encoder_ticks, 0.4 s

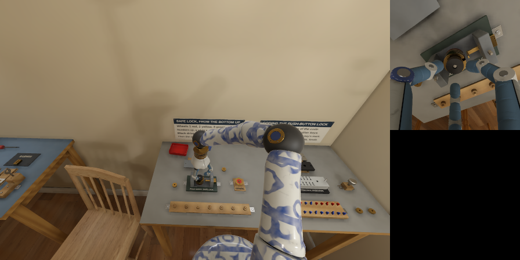R joints 20 54 54 100 -54 55 -154, 519 145 96, 1 -1 -100, -86 -51 -1, 41, tips 0 -29 147, 24 14 147, -25 14 147. Torso joints 570. Base. Camera 25 154 804, 77 3 -64, 4 -100 0
2275,2659,2666,3188,1438,2678,298,41,0,-29,147,24,14,147,-25,14,147,570,0,0,2048

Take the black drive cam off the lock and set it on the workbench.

2260,2684,2640,3189,1418,2655,316,41,0,-29,147,24,14,147,-25,15,147,570,0,0,2048
